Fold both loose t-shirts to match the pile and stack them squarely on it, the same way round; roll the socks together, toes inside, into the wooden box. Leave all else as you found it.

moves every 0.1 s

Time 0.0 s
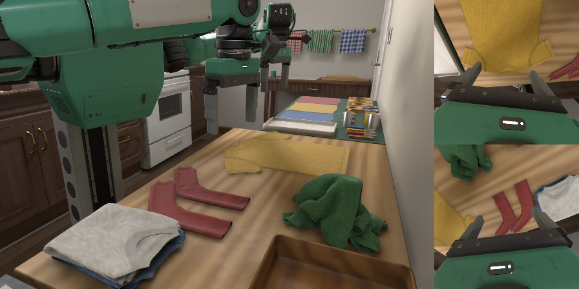C518 R506539394500600500435500424110e424495349 L544534491500600500434500425110e538494583

R498499500 L499499500
B499504502
L498499500 B498513509
B496526517
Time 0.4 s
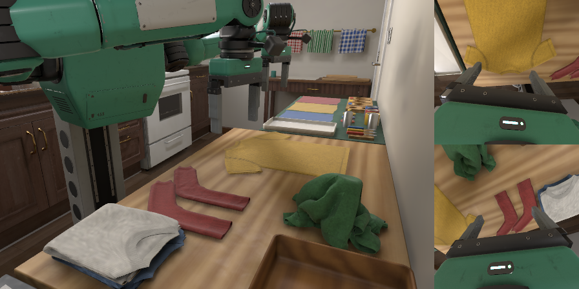C518 R509539398500600500436500423110e427495351 L545533496500600501435501424110e538494587

B493538525
B491548531
B489555536
B488558539
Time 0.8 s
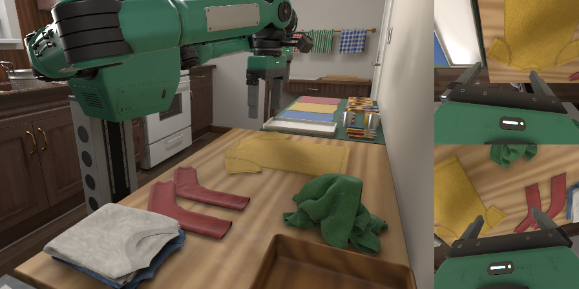C518 R526539425500600500443500418110e450495372 L554534526500600500442500419110e539494617

B488560540
B489558539
B490552535
B491545530
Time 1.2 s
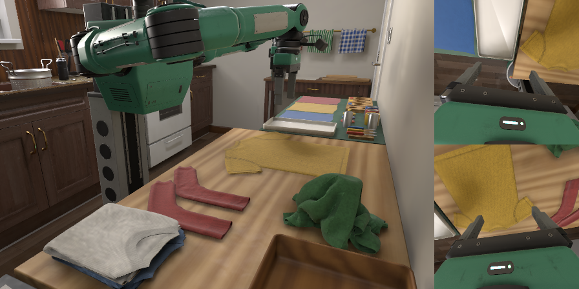C518 R548539468499600499454499411110e476495402 L563534571500600500453500412110e536494655

B494535523
B496523516
R499500497 B498511508
hold
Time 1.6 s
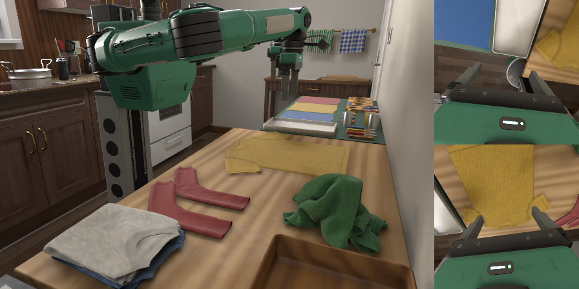C518 R553539481499600499458499409110e486495415 L563534585500600500457500410110e534493671

hold
hold
hold
R499499502 L499500502
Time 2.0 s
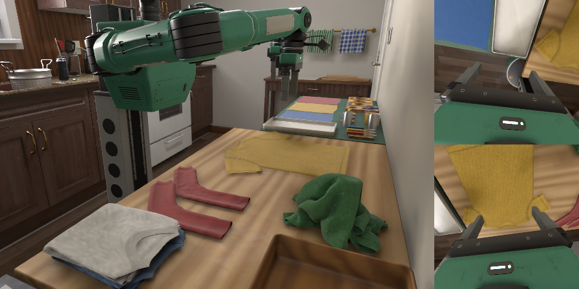C518 R553539481500600500458500409110e487495415 L563534584500600500457500410110e533494671

R499503499e501505500 L499503499e502503498
R498511498e500512500 L498509498e502510498
R498518498e501519501 L498517499e501518499
R499523500e501523501 L499523500e501522499
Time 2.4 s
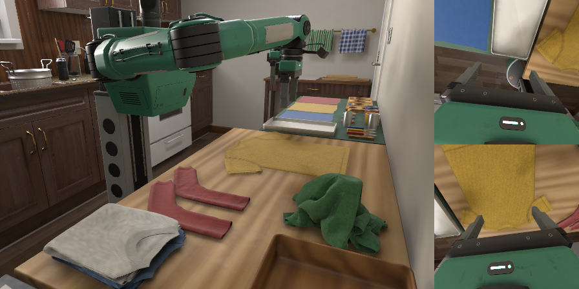C518 R553545480499600500458499409110e487500415 L563540584500600500457500410110e533498671

R499524500e501524501 L499524500e501522499
R499523500e501524501 L499523500e501522499
R499518499e501521501 L499517499e502521499
R498510500e501515501 L498509499e502516498
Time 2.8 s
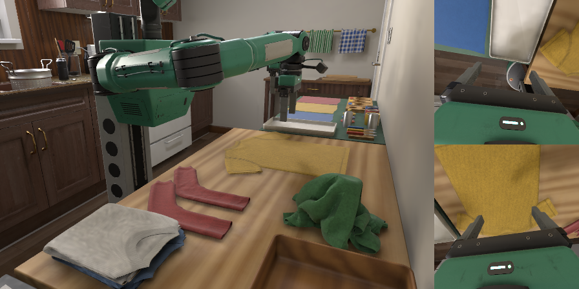C518 R553555480499600500458499409110e487509415 L564550584500600500457500410110e533508671

hold
hold
R499499499
hold
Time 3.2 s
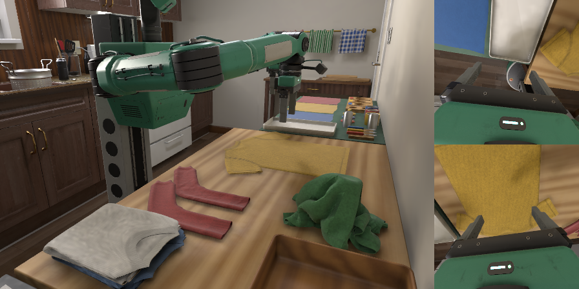C518 R553555481500600500458500409110e487511415 L563550584500600500457500410110e533510671

hold
R501499493 L494500489
R503498487 L489500479
R505498483 L487500473
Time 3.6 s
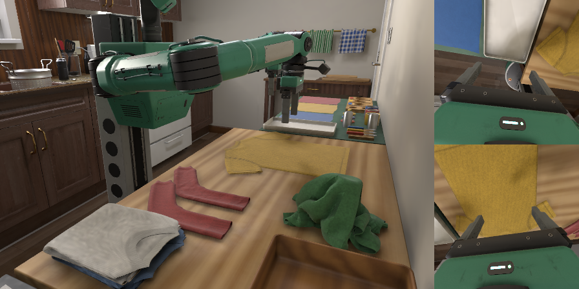C518 R554555477500600500457500409110e486511414 L561550578500600500457500410110e536508669

R505498482 L486500471
R506498481 L485501469e519487476
R506498480 L483501467e520486473
R506497479 L483501465e521487470
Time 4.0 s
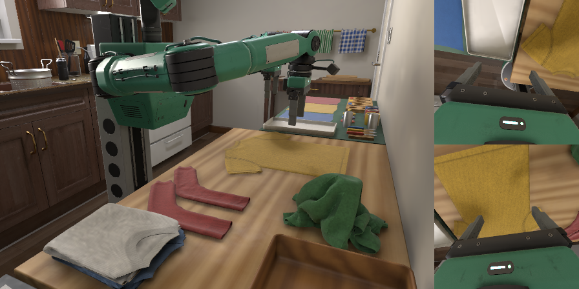C518 R557554468499600500458500409110e484511412 L554551564500600500457500410110e544503658

R507497478 L483501463e522488466
R507498478 L482502462e521487463
R507498478 L482502462
R507497477 L481502461
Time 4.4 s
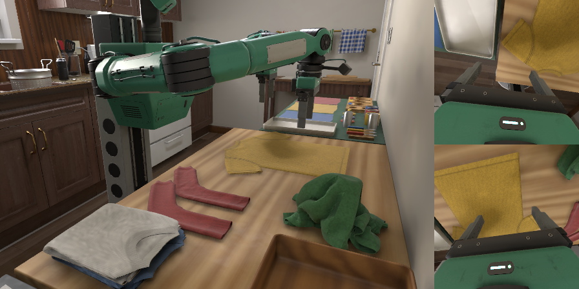C518 R561553460499600500458500409110e482511411 L547552549500600500457501410110e554497642

R507497477 L481503460
R507498478 L482504459e516490454
R507498479 L481505459e513490451
R506498481 L481505459
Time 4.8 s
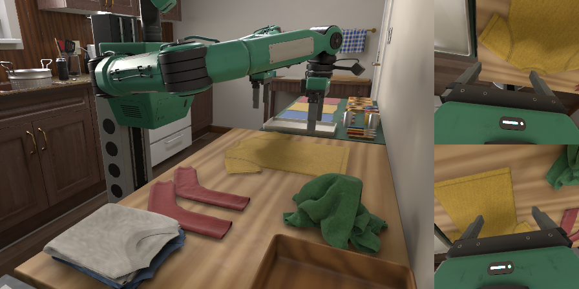C518 R565553449499600500458500409110e481511410 L538555529500600501457501410110e560492621

R506497482 L482505460
R506497483 L482505461
R506498485 L482506461
R505498487 L483506461e501498454
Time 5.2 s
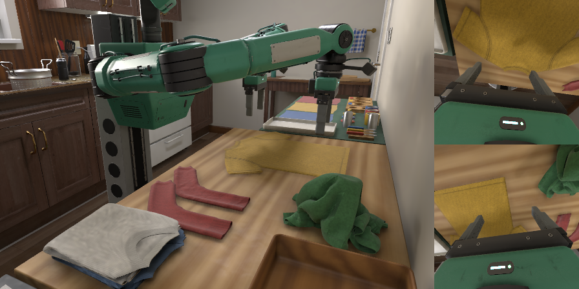C518 R568552441499600500458500409110e481511410 L530558511500600500457501410110e563491600

R505498489500500500491 L484506462e499498456
R504498491 L484506464e498502458
R504498492500500499491 L484507465499500500496e496504459
R504498493 L485507466
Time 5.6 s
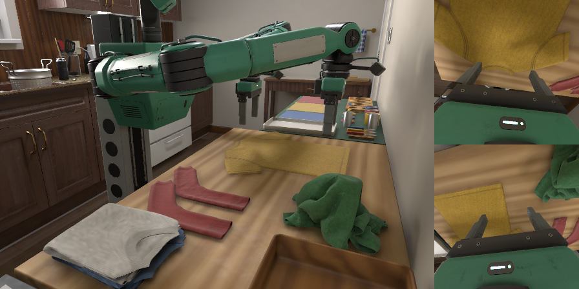C518 R570552437500600500458500409092e481511410 L524560496500600500457500410109e562491580

R504497493500500500491 L487507468500500500487
R504498493 L488507469
R503498494499500500491 L488508469499500500490
R503498494 L489509470
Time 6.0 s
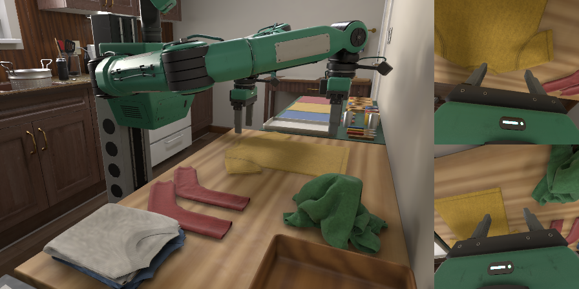C518 R572551433499600500458500409074e482510411 L518565480500600500457500410086e559494565

R503498495500500499492 L490509472499500500491e490506470
R503498496 L491510473500500500500
R502498496500500500493 L492509474500500500491
R502499497 L493510476
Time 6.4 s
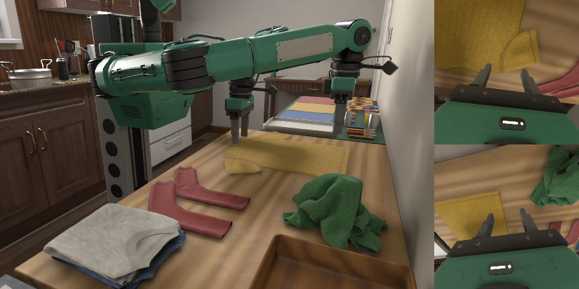C518 R574551431500600500458500409059e483510412 L514569468500600501457501410068e554496552

R502499498500501500493 L494510477499500499492
R501498499 L494509479
R501498499500500500494 L494509481499500500493
R501499499 L495509482
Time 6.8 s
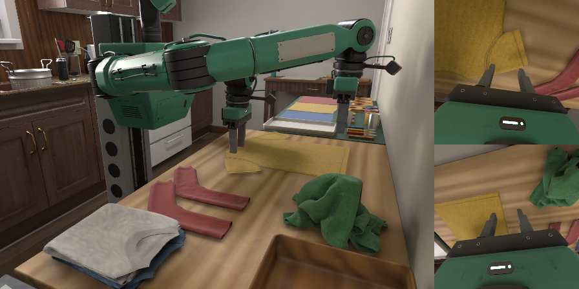C518 R575550430500600501457500410046e484510412 L511574458500600500457500410053e550501542

R501499500499500500494 L497509484500500500494
R500499500 L497508485e491506485
R499498500500500500496 L497507486499500500495
L497506488
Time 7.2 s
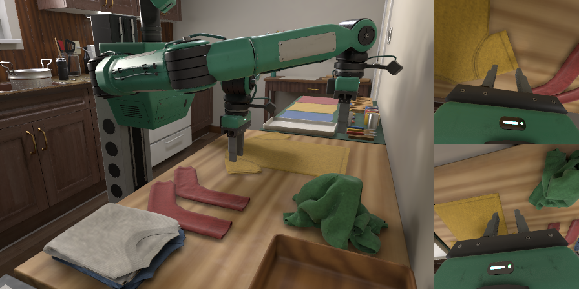C518 R575550429500600500457500410036e484510412 L510578451500600500457500410042e546504536

L498506491
R500499502 L499503495500500500500
hold
hold
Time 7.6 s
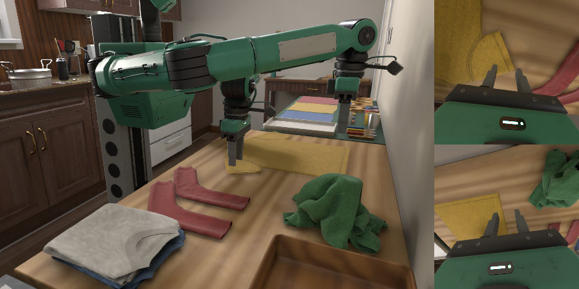C518 R575550429500600500457500410036e484510413 L510579448500600500457500410042e544505533

hold
hold
hold
L499499502
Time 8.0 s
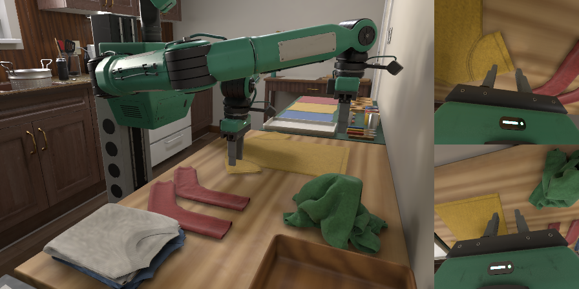C518 R575550429500600500457500410036e484510413 L510579448500600500457500410042e544505534

R498498502 L499498502
hold
hold
hold
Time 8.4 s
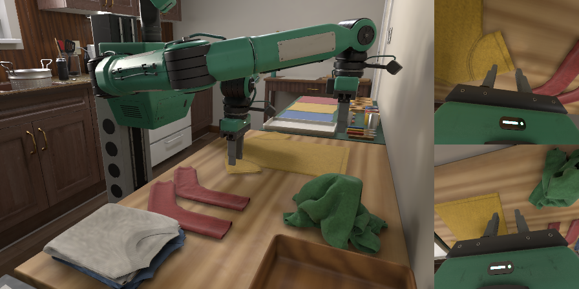C518 R575550429500600500457500410036e484510412 L510579449500600500457500410042e544505534

L499500502
L499502502
L499504502
L499506501
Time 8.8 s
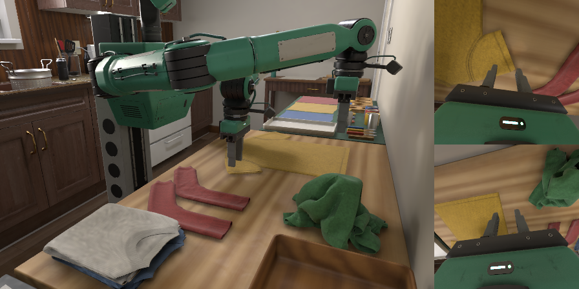C518 R575550429500600500457500410036e484510412 L510580449500600500457500410042e545506534

L499508501
L498509502
L498509502
L498509502
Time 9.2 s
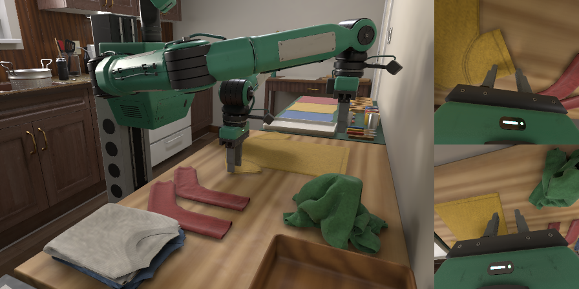C518 R575550429500600500457500410036e484510412 L509585449500600500457500410042e545508533

L499508502
L499507502
L499505501
L499505502
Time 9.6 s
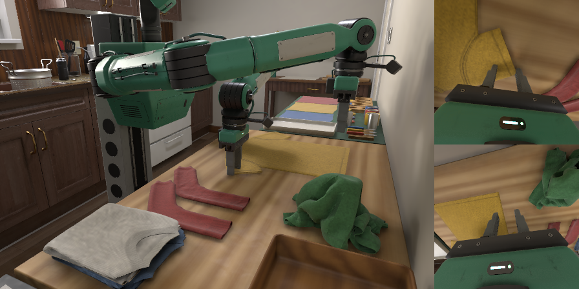C518 R575550429500600500457500410036e484510412 L509587449500600500457500410042e545510533

R500499501
hold
hold
L499505503500500500494
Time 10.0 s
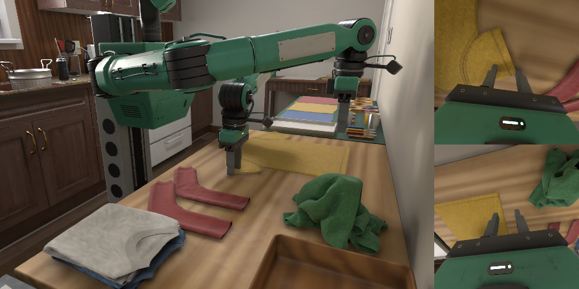C518 R575550429500600500457500410036e484510412 L509587449500600500457500410041e545510533

L500505504500500500490
L500505504
L501505504500500501492
L501505505
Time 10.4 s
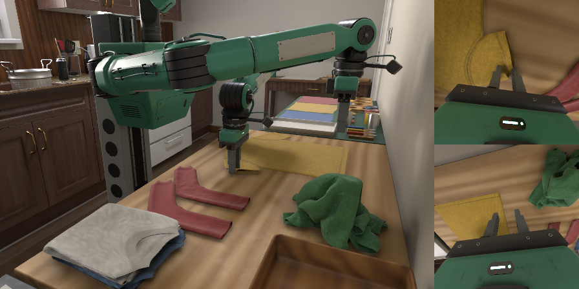C518 R575550429500600500457500410036e484510412 L509587450500600500457500410024e545510534

L501505504500500500494
L501505505
L501505504500500500494e501499502
L501505505e501501501
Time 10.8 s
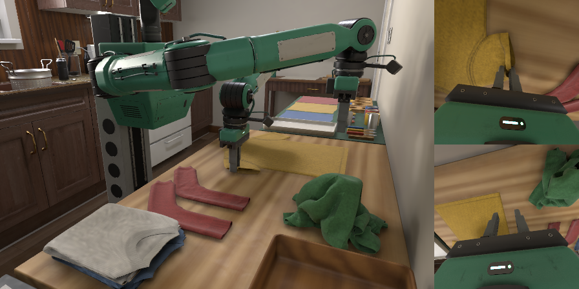C518 R575550429500600500457500410036e484510413 L510587451500600500457500410012e546509534

L501505505501500500496
L502505505
L501505504500500500495
L502505505
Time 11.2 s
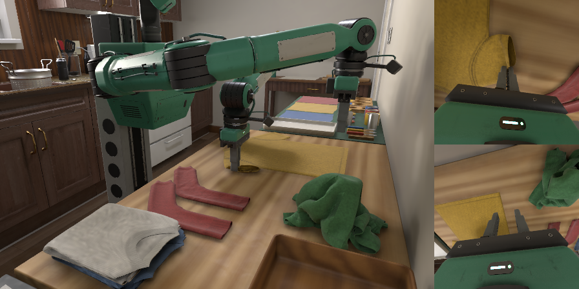C518 R575550429500600500457500410036e484510413 L510587452500600500457500410004e546509535

L502505505
hold
hold
hold
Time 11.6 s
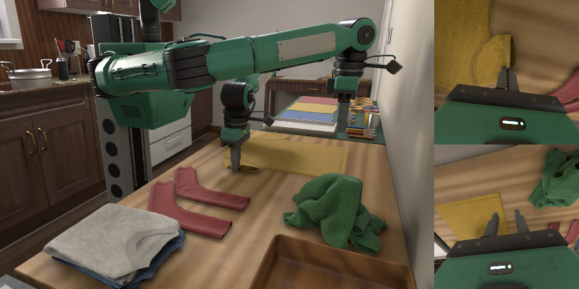C518 R575550429500600500457500410036e484510413 L510587452500600500457500410004e547509536

hold
hold
hold
R500504502 L501502503500500500500
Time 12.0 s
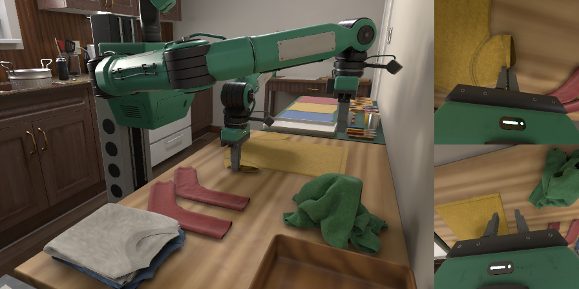C518 R575550429500600500457500410036e484510413 L510587452500600500457500410004e547509536

R501509504 L501499504499500501500
R502513505 L501495504498500501500
R502514506 L501491504497500501500
R502516507 L501488503496500501500
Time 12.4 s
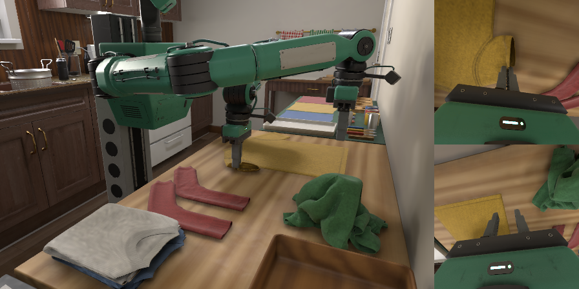C518 R576557431500600500457500410036e485512413 L511584454498600496457496410004e549508539

R502518507 L500488504496500502500
R502519507 L501488505496500502500
R503519507 L502489505496500502500
R503520508 L501489505496500502500
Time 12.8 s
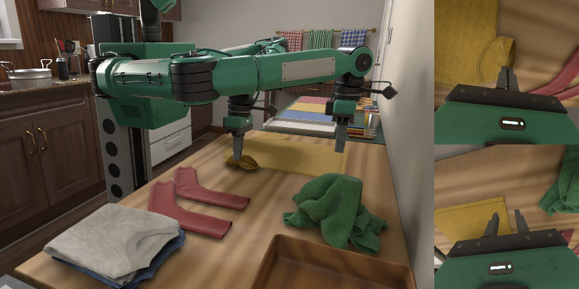C518 R577566434499600500457500410036e486517414 L512580455495599490457489410004e552506544

R502520507 L501490506495500502500
R502518507 L502491507495500502500e508497515
R502518507 L503491508495500503500
R502516507 L503492508496500502500
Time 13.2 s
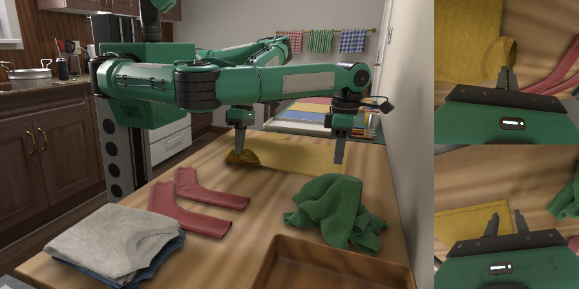C518 R579574436500600500457500410036e487521415 L513576458492598483457481411004e555505550

R502515506 L502493507496500502500
R501514505 L502494506496500502500
R501511504 L502496505
R501505503 L501497504499500501500
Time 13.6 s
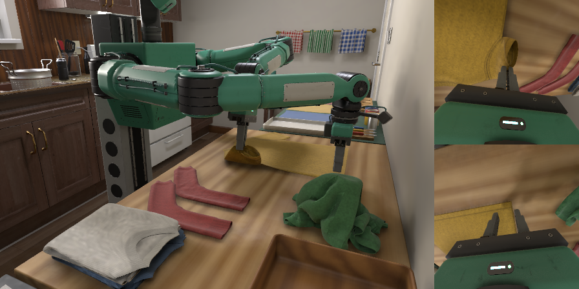C518 R579580438500600500457500410036e488524416 L514574460490597479458477412004e558505555

L499498502499500500500
hold
hold
hold
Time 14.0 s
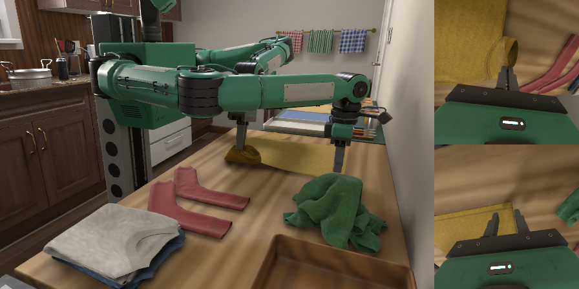C518 R580580438500600500457500410036e488524416 L514574460490597478458476412004e558505556

R499500501
R499502501
R498505501
R498507502
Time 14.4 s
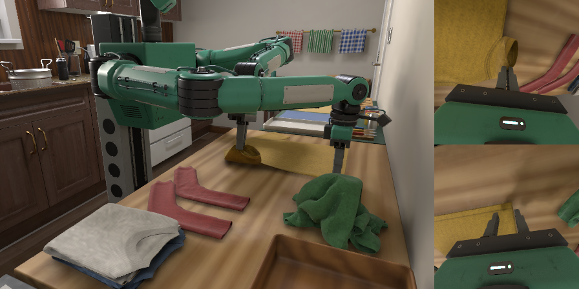C518 R579582438500600500457500410036e488525416 L514574460490597478458476412004e558505556

R498508502
R498509501
R498509501
R499507501
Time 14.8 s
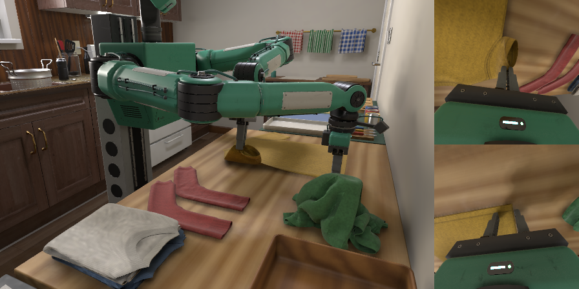C518 R579586439500600500457500410036e488527416 L514574460490597479458476412004e558505556

R499505501
R499503502
R499502501
R499502501500500500494
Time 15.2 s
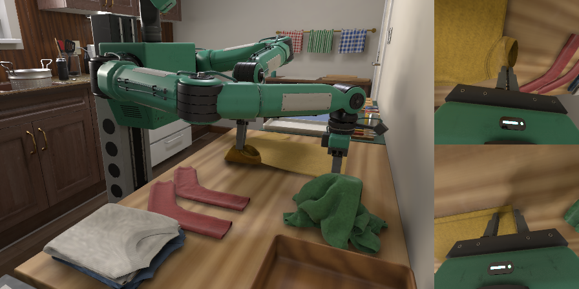C518 R579587439500600501457500410036e488528416 L514574460490597478458476412004e558505556

R499502502
R500502503499500500493
R500502504
R500502504500500500495
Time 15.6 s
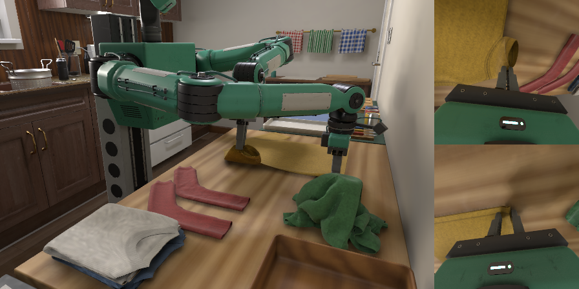C518 R579587440501600500457501410018e488528416 L514574460490597478458476412004e558505556

R500502504
R500502503500500501494
R501502504
R501502504499500500496
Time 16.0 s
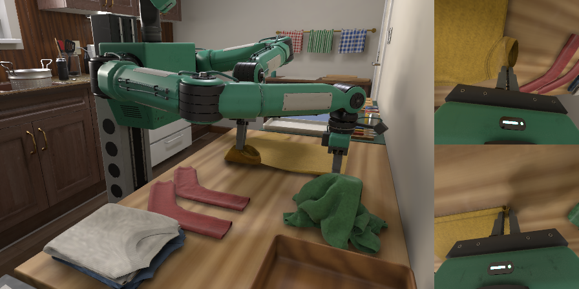C518 R580587441500600501457501410007e489528417 L514574460490597479458476412004e558505556

R500502504
R500502503500500500495
R500502504
R500502504
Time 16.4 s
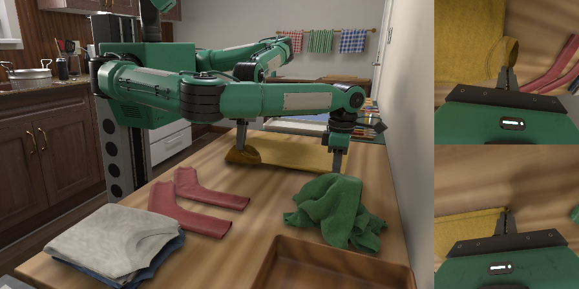C518 R580587442500600500457501410003e489528417 L514574460490597479458476412004e558505556

R500502503
hold
hold
hold
